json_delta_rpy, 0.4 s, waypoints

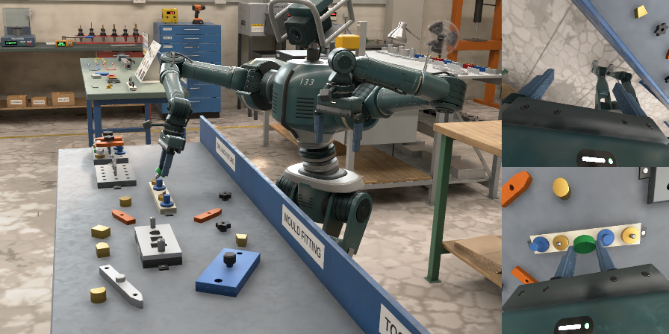R 445 -252 95, 25 -9 -96, -38 -93 -1, 36. L 339 359 285, 0 0 -100, 0 -100 0, 110. Base. Camera 1603 1337 666, -67 -69 -27, -72 69 2

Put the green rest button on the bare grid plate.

{"right": {"position": {"x": 5.0, "y": -68.1, "z": 43.6}, "rotation": {"roll": 3.5, "pitch": 7.5, "yaw": -17.1}, "grip": 0.24}, "left": {"position": {"x": -0.2, "y": -0.2, "z": 0.2}}, "base": {"forward": 0.2, "left": -0.1, "turn_left": 0.0}}
